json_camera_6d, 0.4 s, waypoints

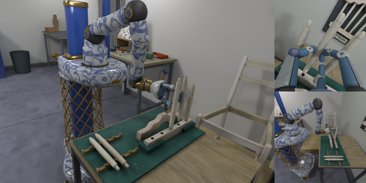R 193 22 778, 80 29 -52, -60 29 -75, 12, tips 0 -21 145, 6 9 141, -5 9 141. Base. Camera 493, 7 -92 -39
{"arm": {"position": [0.193, 0.022, 0.778], "rotation": [0.070, -0.913, -0.402, -0.596, 0.285, -0.751], "gripper": 0.012, "thumb": [0.000, -0.021, 0.145], "index": [0.006, 0.009, 0.141], "middle": [-0.005, 0.009, 0.141]}, "base": [0.000, 0.000, 0.000]}

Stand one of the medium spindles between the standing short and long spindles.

{"arm": {"position": [0.194, 0.028, 0.776], "rotation": [0.084, -0.910, -0.405, -0.584, 0.284, -0.760], "gripper": 0.000, "thumb": [0.000, 0.005, 0.130], "index": [-0.011, -0.007, 0.125], "middle": [0.012, -0.007, 0.126]}, "base": [0.000, 0.000, 0.000]}
